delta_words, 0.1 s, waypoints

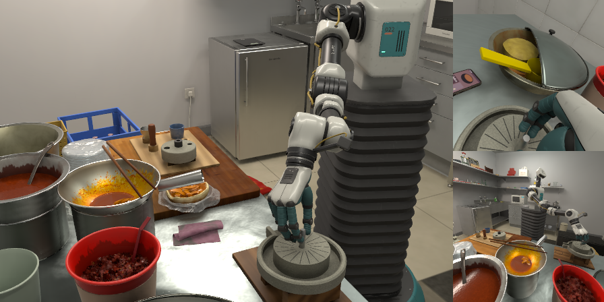R 151 556 806, 21 95 -22, -68 -2 -73, 22, tips 15 28 124, 24 65 125, 7 66 126, -10 41 65, -21 38 59. Base. Camera 719, -1 41 91, 100 1 0

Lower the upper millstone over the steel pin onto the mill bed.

R left 7 up 25 away 6 open 3t500496500i500505500m500504500r500499501l500500500
